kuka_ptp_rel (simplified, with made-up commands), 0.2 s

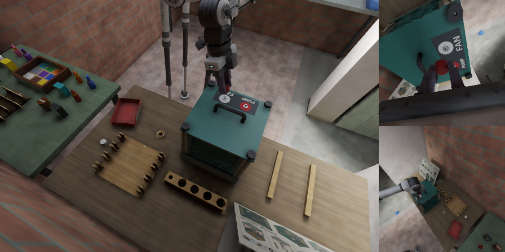R joints -97 107 83 109 92 92 87, 602 377 307, 6 35 -94, -99 15 0, 27. Torso joints 670. Base. Camera 1061 455 748, -50 -22 -84, -44 90 3

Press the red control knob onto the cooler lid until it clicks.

PTP_REL {A1 -1.29, A2 -0.56, A3 0.64, A4 -5.34, A5 0.59, A6 -1.00, A7 5.99}
GRIP(14.7)
